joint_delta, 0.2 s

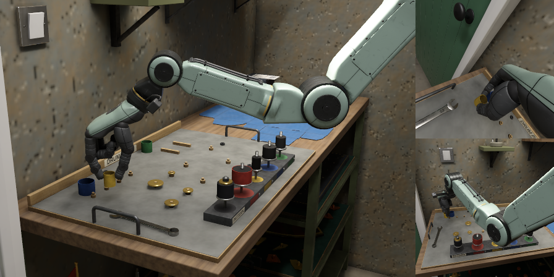R joints -37 32 77 -1 -70 2, 634 440 90, 1 1 -100, 82 58 1, 10, tips 20 35 148, 21 76 151, 8 53 83, -13 50 74. Torso joints 711. Base. Camera -164 1154 514, 57 -76 -31, -80 -60 1

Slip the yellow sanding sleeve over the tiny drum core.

R516439620511435482490t501504499i500497499m500500500r500500500 B500500500
